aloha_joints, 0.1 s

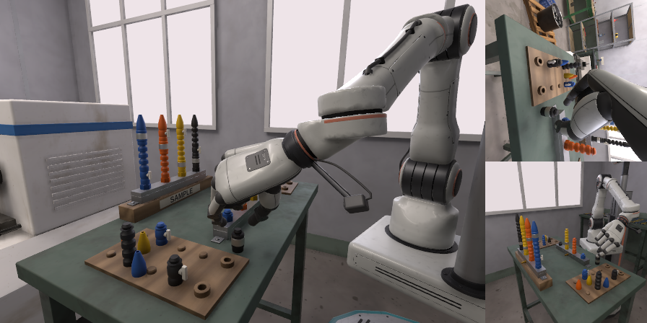R joints -87 8 112 -80 64 36, 275 509 893, 53 -30 -80, 53 85 3, 25, tips 21 34 177, 21 99 178, 9 61 105, -14 57 94, -30 56 84. Torso joints 352. Base. Camera -70 804 1108, 73 -65 -20, -66 -75 1
[-1.518, 0.142, 1.962, -1.393, 1.110, 0.625, 0.18, 0.021, 0.034, 0.177, 0.021, 0.099, 0.178, 0.009, 0.061, 0.105, -0.014, 0.057, 0.094, -0.030, 0.056, 0.084, 0.352, 0.000, 0.000, 0.000]

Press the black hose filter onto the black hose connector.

[-1.458, 0.083, 1.967, -1.239, 1.003, 0.607, 0.18, 0.021, 0.034, 0.177, 0.021, 0.098, 0.178, 0.009, 0.062, 0.106, -0.014, 0.057, 0.093, -0.030, 0.056, 0.084, 0.352, 0.000, 0.000, 0.000]
